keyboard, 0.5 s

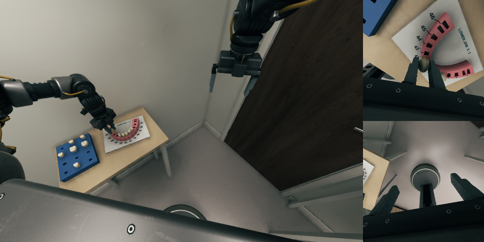R 166 278 371, 0 100 0, 98 0 -18, 110. L -394 586 420, 0 100 -2, 37 1 93, 21. Base. Camera 700, 0 77 64, 100 0 0

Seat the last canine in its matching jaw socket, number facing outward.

L> d3 f17 w4 q1 x3
